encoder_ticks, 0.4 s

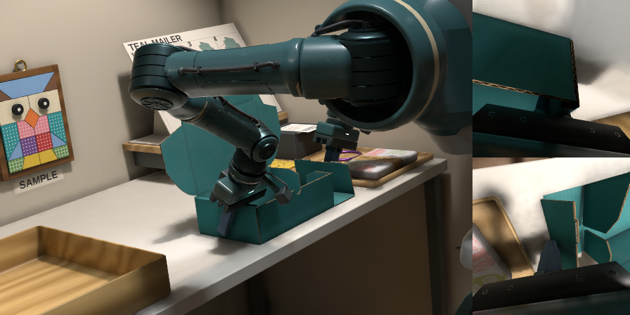R joints 77 57 -98 94 94 -54 33, 493 -246 810, 15 34 -93, -2 94 34, 0. L joints 93 24 -124 106 47 -60 103, 493 90 805, 51 0 -86, -1 100 -1, 9. Torso joints 364. Base. Camera -504 1079 1273, 67 -70 -23, -74 -67 -12
2928,2701,938,3122,3116,1437,2427,0,3108,2322,640,3259,2586,1370,3221,9,364,0,0,2048

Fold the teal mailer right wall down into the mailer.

2942,2709,941,3149,3084,1441,2468,0,3094,2323,633,3253,2555,1376,3236,0,364,0,0,2048
